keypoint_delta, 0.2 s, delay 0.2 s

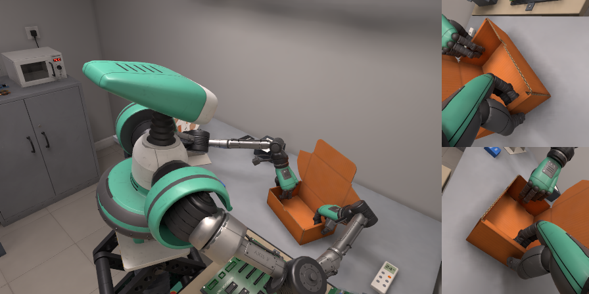R 409 795 724, 3 100 8, -40 -6 91, 4, tips 16 37 124, 23 56 123, 6 56 123, -10 43 55, -22 42 51. L 298 805 914, 8 96 26, -40 -20 89, 4, tips 16 -32 123, 22 -52 121, 5 -51 121, -10 -44 55, -22 -42 51. Base. Camera 843, 3 54 84, 100 -5 0

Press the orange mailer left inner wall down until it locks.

R503502505496501503498501495t504527488i499491496m500491495r500500501l501500500 L496505500496502493494500502t500497499m500500500r500501502l501501500 B500500500
